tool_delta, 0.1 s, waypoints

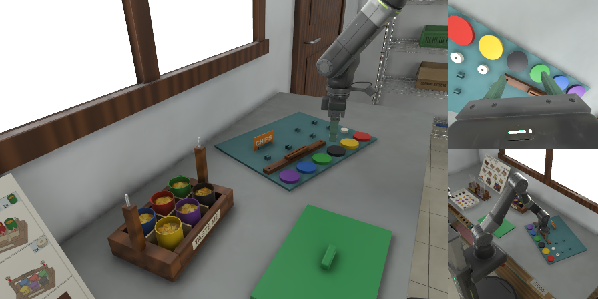R 325 438 886, -1 100 -1, -31 -1 -95, 76. Base. Camera 526, -3 48 88, 100 5 0

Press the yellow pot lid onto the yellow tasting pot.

R549437526501501484500 B500500500
